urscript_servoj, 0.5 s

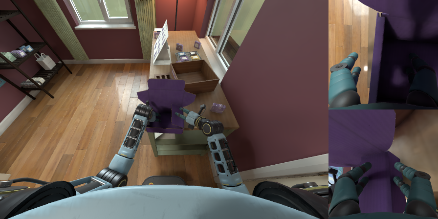R joints -13 6 -8 117 25 -52 116, 488 -116 920, 71 42 -57, -6 -77 -63, 48, tips 19 -32 131, 19 32 131, -19 32 131, -19 -43 131. L joints 7 -8 -18 92 -11 -80 110, 500 92 839, 37 -2 -93, 4 -100 4, 108, tips 19 62 131, 19 -62 131, -19 -62 131, -19 63 131. Torso joints 787. Base. Head 0 54. Camera 123 0 1478, 58 0 -81, 0 -100 0
servoj([-0.2322, 0.1061, -0.1475, 2.0493, 0.4326, -0.9059, 2.0212]) # right
rq_move(146) # right
set_thumb([0.019, -0.032, 0.131]) # right
set_index([0.019, 0.032, 0.131]) # right
set_middle([-0.019, 0.032, 0.131]) # right
set_ring([-0.019, -0.043, 0.131]) # right
servoj([0.1229, -0.1362, -0.3103, 1.6135, -0.1916, -1.4029, 1.9276]) # left
rq_move(9) # left
set_thumb([0.019, 0.062, 0.131]) # left
set_index([0.019, -0.062, 0.131]) # left
set_middle([-0.019, -0.062, 0.131]) # left
set_ring([-0.019, 0.063, 0.131]) # left
set_torso([0.787])
set_base([0.000, 0.000, 0.0000])
set_head([0.0014, 0.9508])

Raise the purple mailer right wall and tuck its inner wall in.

servoj([-0.1209, -0.0043, -0.3059, 1.9750, -0.0996, -1.0921, 2.0678]) # right
rq_move(255) # right
set_thumb([0.019, -0.007, 0.124]) # right
set_index([0.019, -0.004, 0.118]) # right
set_middle([-0.019, -0.005, 0.117]) # right
set_ring([-0.019, -0.002, 0.121]) # right
servoj([0.1259, -0.1332, -0.3263, 1.5896, -0.2192, -1.3951, 1.9343]) # left
rq_move(8) # left
set_ring([-0.019, 0.054, 0.133]) # left
set_base([0.000, 0.000, -0.0001])
